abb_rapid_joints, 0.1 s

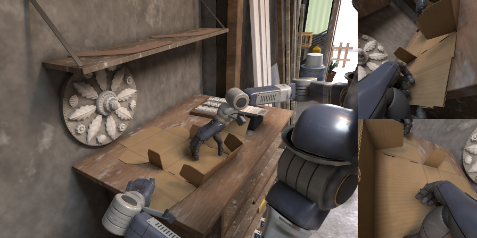R joints 36 77 -89 95 74 -55 5, 496 -29 16, 1 0 -100, 58 82 1, 75, tips 15 0 124, 21 91 125, 4 88 124, -12 91 122, -28 93 108. L joints 73 37 -57 89 84 -76 -70, 502 273 -8, 35 -25 -91, -46 80 -39, 30, tips 16 -15 107, 16 -78 108, 6 -44 74, -10 -40 66, -22 -39 60. Torso joints 504. Base. Camera -6 631 559, 63 -65 -42, -73 -68 -6
T_ROB_R: MoveAbsJ [36.1,77.0,-89.1,95.2,74.1,-54.7,4.9], vmax, fine, tool0;
T_ROB_R: g_MoveTo 74.7;
T_ROB_R: Set_thumb [14.7,-0.1,123.9];
T_ROB_R: Set_index [21.4,91.2,125.0];
T_ROB_R: Set_middle [3.7,88.1,124.2];
T_ROB_R: Set_ring [-12.4,91.3,121.7];
T_ROB_R: Set_little [-27.9,92.6,108.0];
T_ROB_L: MoveAbsJ [72.8,37.0,-57.1,88.7,84.4,-75.9,-70.2], vmax, fine, tool0;
T_ROB_L: g_MoveTo 30.4;
T_ROB_L: Set_thumb [16.0,-15.5,107.0];
T_ROB_L: Set_index [15.9,-78.0,107.6];
T_ROB_L: Set_middle [6.0,-43.7,74.0];
T_ROB_L: Set_ring [-10.4,-40.0,66.1];
T_ROB_L: Set_little [-21.7,-39.2,59.6];
Set_torso [504.0];
Set_base [0.0,0.0,0.0];

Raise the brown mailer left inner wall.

T_ROB_R: MoveAbsJ [36.7,74.7,-91.3,94.6,72.4,-53.0,4.2], vmax, fine, tool0;
T_ROB_R: g_MoveTo 72.2;
T_ROB_R: Set_thumb [15.4,3.7,124.7];
T_ROB_R: Set_index [21.4,92.0,125.1];
T_ROB_R: Set_middle [3.7,90.2,125.4];
T_ROB_R: Set_ring [-12.4,91.1,121.7];
T_ROB_R: Set_little [-27.9,92.6,108.2];
T_ROB_L: MoveAbsJ [71.2,38.7,-56.3,91.2,84.1,-75.9,-65.7], vmax, fine, tool0;
T_ROB_L: Set_thumb [15.9,-14.9,106.6];
T_ROB_L: Set_index [16.0,-78.5,108.1];
T_ROB_L: Set_middle [6.7,-43.8,74.2];
T_ROB_L: Set_ring [-10.5,-40.0,66.1];
T_ROB_L: Set_little [-21.2,-39.7,59.4];
Set_torso [502.5];
Set_base [0.0,-0.1,0.0];
